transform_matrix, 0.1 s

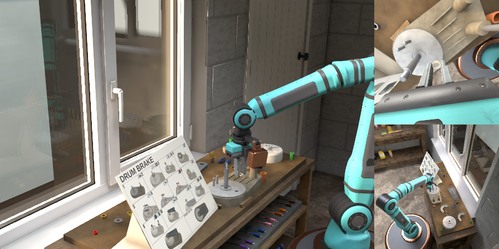R 410 293 832, 0 -1 -100, -41 -91 1, 19. Base. Camera -383 1784 1564, 55 -78 -31, -82 -58 1
matrix: 0.911 -0.413 -0.001 0.410 -0.413 -0.911 -0.008 0.293 0.002 0.008 -1.000 0.832; gripper: 0.019
base: 0.000 0.000 0.000

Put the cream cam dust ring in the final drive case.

matrix: 0.950 -0.312 -0.006 0.399 -0.312 -0.950 0.003 0.330 -0.007 -0.001 -1.000 0.800; gripper: 0.000
